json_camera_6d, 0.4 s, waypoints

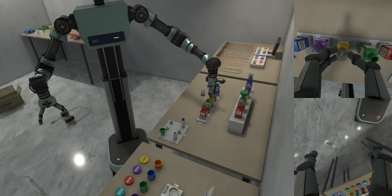R -534 115 1148, 9 83 55, 90 -31 31, 126, tips 0 -75 146, 12 74 147, -12 74 147. L 454 -27 1402, 14 80 58, -49 57 -66, 23, tips 0 19 145, 12 -21 147, -12 -21 147. Base. Camera 897, -9 -83 -55
{"right": {"position": [-0.534, 0.115, 1.148], "rotation": [-0.430, -0.461, 0.776, 0.898, -0.308, 0.315], "gripper": 0.126, "thumb": [0.000, -0.075, 0.146], "index": [0.012, 0.074, 0.147], "middle": [-0.012, 0.074, 0.147]}, "left": {"position": [0.454, -0.027, 1.402], "rotation": [0.862, 0.194, -0.468, -0.487, 0.568, -0.663], "gripper": 0.023, "thumb": [0.000, 0.019, 0.145], "index": [0.012, -0.021, 0.147], "middle": [-0.012, -0.021, 0.147]}, "base": [0.000, 0.000, 0.000]}

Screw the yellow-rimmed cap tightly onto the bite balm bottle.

{"right": {"position": [-0.534, 0.115, 1.148], "rotation": [-0.430, -0.461, 0.776, 0.898, -0.309, 0.314], "gripper": 0.126, "thumb": [0.000, -0.075, 0.146], "index": [0.012, 0.074, 0.147], "middle": [-0.012, 0.074, 0.147]}, "left": {"position": [0.454, -0.027, 1.402], "rotation": [0.897, 0.154, -0.413, -0.420, 0.583, -0.695], "gripper": 0.005, "thumb": [0.000, 0.008, 0.141], "index": [0.012, -0.013, 0.144], "middle": [-0.012, -0.012, 0.144]}, "base": [0.000, 0.000, 0.000]}
